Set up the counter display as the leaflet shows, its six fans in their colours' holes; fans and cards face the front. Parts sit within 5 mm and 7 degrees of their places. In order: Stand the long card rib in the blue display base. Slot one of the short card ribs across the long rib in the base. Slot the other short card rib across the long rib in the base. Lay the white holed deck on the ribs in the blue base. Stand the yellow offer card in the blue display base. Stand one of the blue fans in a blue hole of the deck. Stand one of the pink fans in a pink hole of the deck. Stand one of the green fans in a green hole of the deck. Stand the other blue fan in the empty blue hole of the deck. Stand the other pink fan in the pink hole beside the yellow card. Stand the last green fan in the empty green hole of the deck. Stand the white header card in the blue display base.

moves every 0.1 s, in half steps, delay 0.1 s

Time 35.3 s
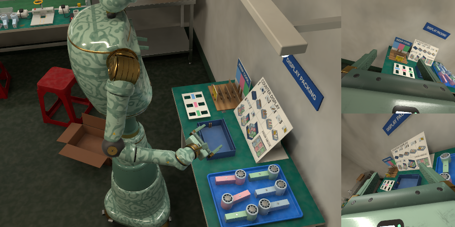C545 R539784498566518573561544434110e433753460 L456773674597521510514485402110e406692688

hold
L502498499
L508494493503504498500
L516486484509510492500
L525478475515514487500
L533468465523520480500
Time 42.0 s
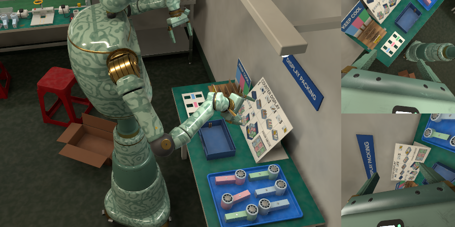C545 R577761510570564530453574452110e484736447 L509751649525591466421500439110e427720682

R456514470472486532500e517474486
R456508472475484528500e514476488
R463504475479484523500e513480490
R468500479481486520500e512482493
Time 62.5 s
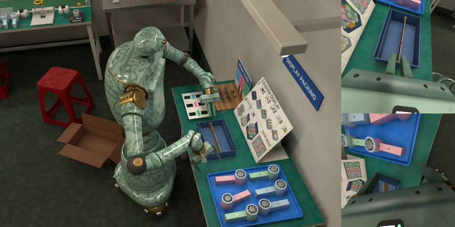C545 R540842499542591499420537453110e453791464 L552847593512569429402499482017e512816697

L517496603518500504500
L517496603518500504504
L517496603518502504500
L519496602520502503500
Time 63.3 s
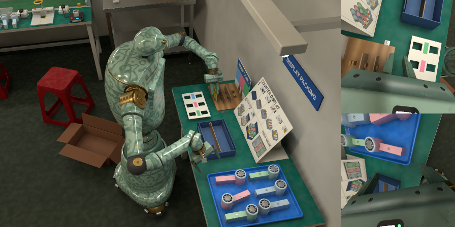C545 R540842499542591499420537453110e453791464 L560845639508587451401499483024e506791719

L521500598518502504500
L523506590516502505500
L528518567513500502500
L532530544509500500500
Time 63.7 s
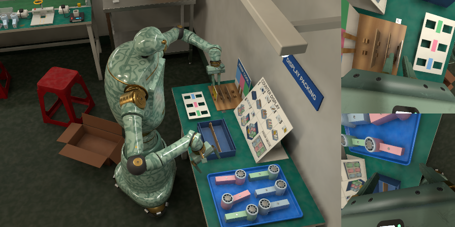C545 R540842499542591499420537453110e453791464 L565845661505593462401499484024e504783723

L532534523504500500500
L526528510
L514516504
hold
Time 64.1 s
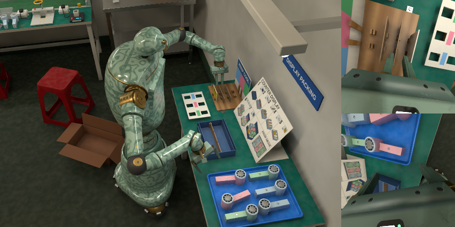C545 R540842499542591499420536452110e453791464 L572852667505594466401499484024e507787721

hold
hold
L500500500
hold
hold
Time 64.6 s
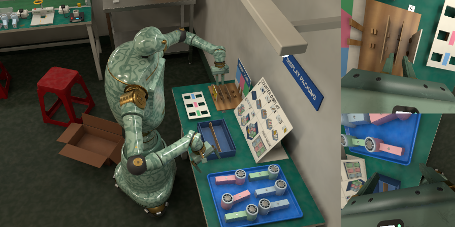C545 R540842499542591499420536452110e453791464 L572853667505594466401499484024e507787721

hold
L502520492
L505540484500500500490
L504546486
L502540495
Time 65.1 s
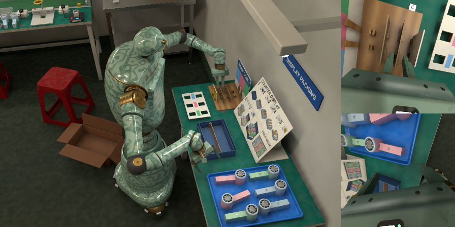C545 R540842499542591499420536453110e453791464 L573858665505594466401499484019e508790719

L500524500
hold
hold
L499498498500500500486
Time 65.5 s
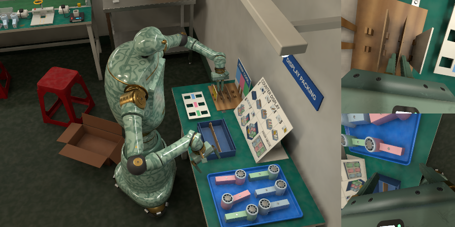C545 R540842499542591499420536452110e453791464 L573863665505594466401499484014e509793717

hold
hold
hold
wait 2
L500474500
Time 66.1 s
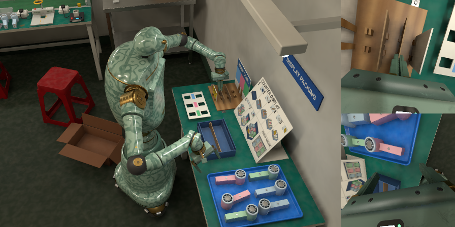C545 R540842499542591499420536452110e453791464 L573863665505594466401499484002e509793717

L498446501
L495428498
L490422490
L475424473501498502500
